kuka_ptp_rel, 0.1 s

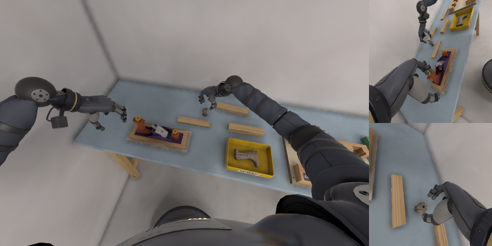R joints 44 37 -49 78 56 -54 -3, 636 -217 89, 0 0 -100, 87 50 0, 49, tips 15 15 124, 23 79 125, 6 78 125, -10 40 66, -21 39 60. L joints 40 53 -35 113 82 -75 -23, 478 199 232, 0 0 -100, -42 91 0, 63, tips 15 -8 124, 24 -85 125, 6 -85 125, -10 -41 66, -21 -39 59. Torso joints 858. Base. Head -9 55. Camera 121 -12 679, 57 -9 -82, -16 -99 0

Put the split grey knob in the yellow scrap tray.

R: PTP_REL {A1 -0.69, A2 -0.85, A3 -0.21, A4 -2.00, A5 -0.09, A6 1.66, A7 -1.19}
R: GRIP(48.9)
L: GRIP(62.4)
